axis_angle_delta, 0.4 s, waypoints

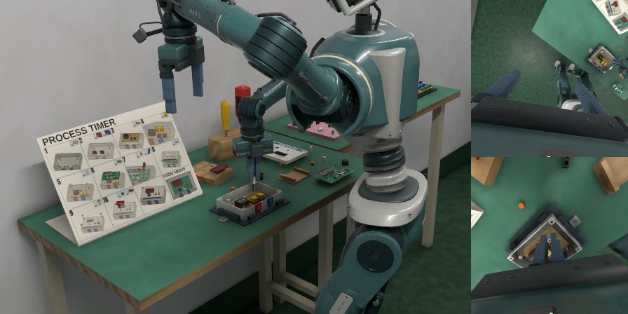R 354 -84 70, 1 0 -100, -78 -62 -1, 7. L 321 344 438, 0 0 -100, 0 -100 0, 110. Base. Camera -289 1429 818, 39 -84 -38, -91 -40 -4

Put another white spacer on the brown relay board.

right position: 0.0 -0.1 -0.3; rotation: 0.82 0.16 -0.55 0.1; gripper: 0.0
left position: 0.0 0.0 0.0
base: 0.0 0.0 0.0
